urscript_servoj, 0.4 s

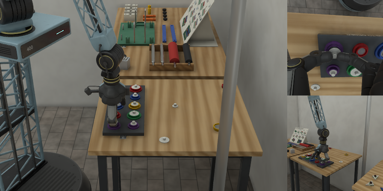R joints 24 43 15 123 -23 19 -106, 573 -83 43, -2 6 -100, -43 90 6, 8, tips 0 -18 157, 30 118 163, 0 14 160, -30 116 164. Torso joints 618. Camera 1299 -1281 934, -39 78 -49, 90 44 0
servoj([0.4128, 0.7484, 0.2627, 2.1434, -0.3997, 0.3280, -1.8503])
rq_move(241)
set_thumb([0.000, -0.018, 0.157])
set_index([0.030, 0.118, 0.163])
set_middle([0.000, 0.014, 0.160])
set_ring([-0.030, 0.116, 0.164])
set_torso([0.618])

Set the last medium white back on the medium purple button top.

servoj([0.4113, 0.7570, 0.2586, 2.1408, -0.4029, 0.3223, -1.8497])
rq_move(246)
set_thumb([0.000, -0.016, 0.157])
set_index([0.030, 0.115, 0.164])
set_middle([0.000, 0.012, 0.159])
set_ring([-0.030, 0.115, 0.164])
